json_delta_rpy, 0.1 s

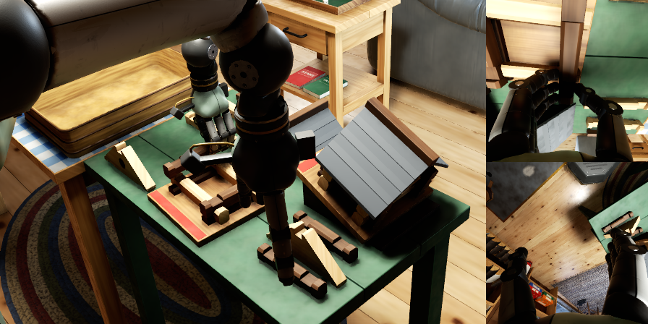R 467 -303 1160, 0 0 -100, 0 100 0, 126, tips 0 -75 145, 23 74 147, 0 74 147, -23 74 147. L 438 334 898, 0 0 -100, -47 88 1, 21, tips 0 19 144, 23 -19 147, 0 -19 146, -23 -19 146. Base. Camera 384 -899 1680, 8 82 -57, 98 -16 -10

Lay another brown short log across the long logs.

{"left": {"position": {"x": 0.8, "y": -0.5, "z": -2.5}, "rotation": {"roll": 0.0, "pitch": 0.0, "yaw": -0.4}, "grip": 0.05}}
